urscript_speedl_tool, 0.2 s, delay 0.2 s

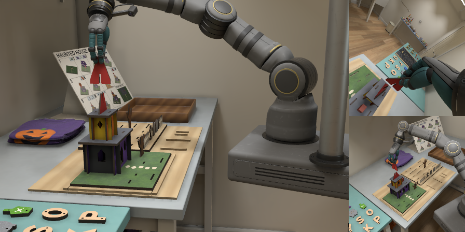R -184 112 1068, -1 100 -10, -12 -10 -99, 0, tips 13 31 105, 18 44 105, 3 44 105. Base. Camera 415, 0 23 97, 100 1 0

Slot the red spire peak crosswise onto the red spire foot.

speedl(in_tool([0.004, 0.002, 0.006, 0.01, 0.01, -0.01]), a=5)
rq_move(254)
set_thumb([0.000, 0.000, 0.000])
set_index([0.000, 0.000, 0.000])
set_middle([0.000, 0.000, 0.000])
set_base([0.000, 0.000, 0.00])
